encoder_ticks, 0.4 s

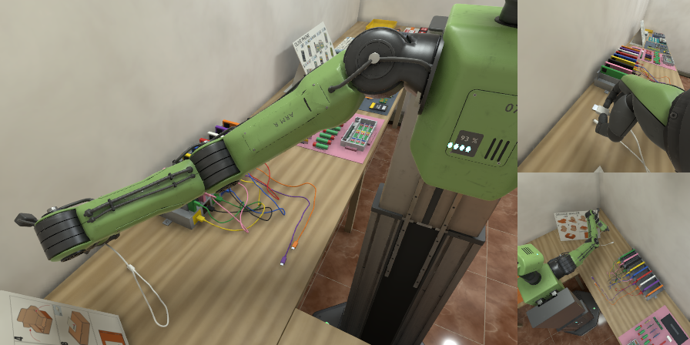R joints 28 46 56 -112 149, 371 -653 208, 6 -41 -91, -99 -12 -1, 5, tips 18 33 106, 18 60 108, 7 45 65, -10 42 57. Torso joints 839. Base. Camera 624 -93 789, -68 -37 -63, -46 89 -2
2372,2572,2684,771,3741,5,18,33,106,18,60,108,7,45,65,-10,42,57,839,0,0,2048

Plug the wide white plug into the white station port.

2303,2617,2871,783,3742,0,18,41,103,20,50,103,7,45,63,-10,43,56,839,0,0,2048
